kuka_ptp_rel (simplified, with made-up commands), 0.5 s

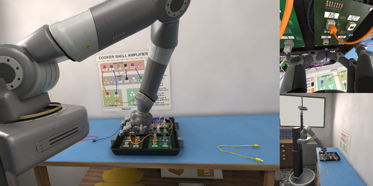R joints 57 62 44 124 -118 4 -34, 558 11 59, 37 44 -82, -49 84 23, 4, tips 0 -15 158, 30 95 177, 0 13 161, -30 95 176. Torso joints 892. Base. Camera -128 -424 437, 85 50 -19, 49 -87 -8

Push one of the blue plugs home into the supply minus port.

PTP_REL {A1 4.10, A2 5.85, A3 4.63, A4 0.80, A5 -7.40, A6 9.80, A7 -1.71}
GRIP(0.0)
